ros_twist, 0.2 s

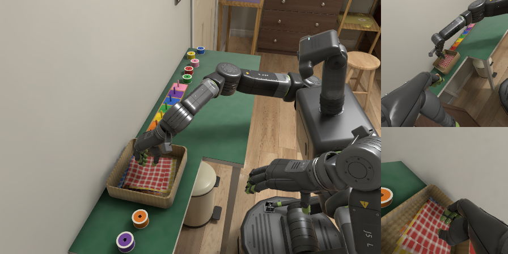R 646 108 892, 0 0 -100, 100 -1 0, 18, tips 15 30 124, 21 63 125, 4 63 126, -13 64 122, -28 66 109. L 287 336 1083, 0 0 -100, -86 52 0, 96, tips 15 12 123, 21 -106 124, 4 -106 125, -13 -107 122, -28 -104 102. Base. Camera 446 702 1598, 7 -74 -67, -100 -9 -1

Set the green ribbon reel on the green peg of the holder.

right_twist: {linear: {x: 0.001, y: 0.000, z: -0.015}, angular: {x: 0.00, y: 0.01, z: -0.05}}
right_gripper: {position: 0.018}
right_thumb: {thumb_x: 0.000, thumb_y: 0.000, thumb_z: 0.000}
right_index: {index_x: 0.000, index_y: 0.000, index_z: 0.000}
right_middle: {middle_x: 0.000, middle_y: 0.000, middle_z: 0.000}
right_ring: {ring_x: 0.000, ring_y: 0.000, ring_z: 0.000}
right_little: {little_x: 0.000, little_y: 0.000, little_z: 0.000}
left_twist: {linear: {x: 0.000, y: 0.000, z: 0.000}, angular: {x: 0.00, y: 0.00, z: 0.00}}
left_gripper: {position: 0.096}
left_thumb: {thumb_x: 0.000, thumb_y: 0.000, thumb_z: 0.000}
left_index: {index_x: 0.000, index_y: 0.000, index_z: 0.000}
left_middle: {middle_x: 0.000, middle_y: 0.000, middle_z: 0.000}
left_ring: {ring_x: 0.000, ring_y: 0.000, ring_z: 0.000}
left_little: {little_x: 0.000, little_y: 0.000, little_z: 0.000}
cmd_vel: {linear: {x: 0.000, y: 0.000}, angular: {z: 0.00}}
